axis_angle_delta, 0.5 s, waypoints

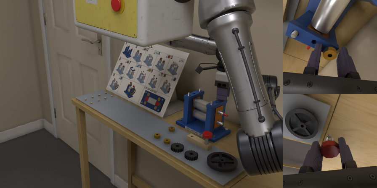R 273 -261 138, 0 1 -100, 50 -87 0, 34. L 439 -29 162, 1 1 -100, 93 37 1, 33. Base. Camera -568 -680 668, 61 68 -40, 75 -67 1

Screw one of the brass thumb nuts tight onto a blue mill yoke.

right position: 0.0 0.0 0.0; rotation: -0.70 0.72 0.01 0.4; gripper: 0.0
left rotation: 0.00 0.00 1.00 58.9
base: 0.0 0.0 0.0
